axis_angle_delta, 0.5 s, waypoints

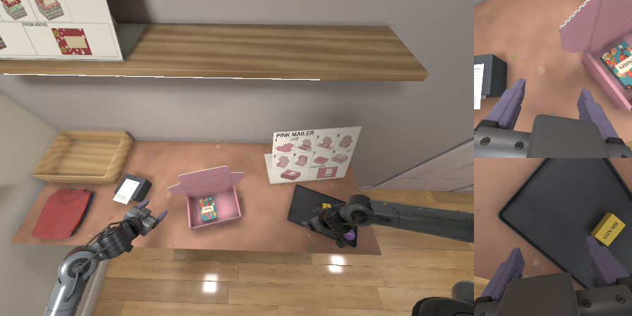R 259 -388 84, 17 -9 -98, 29 -95 14, 88. L 467 263 175, 58 -26 -77, -66 -71 -26, 76. Base. Camera 224 -18 877, 47 -13 -87, -27 -96 0

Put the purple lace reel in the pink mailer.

right position: -10.0 -15.5 -1.4; rotation: 0.33 0.75 0.57 13.7
left position: 0.0 0.0 0.0; rotation: 0.81 -0.14 0.57 0.1
base: 0.0 0.0 0.0
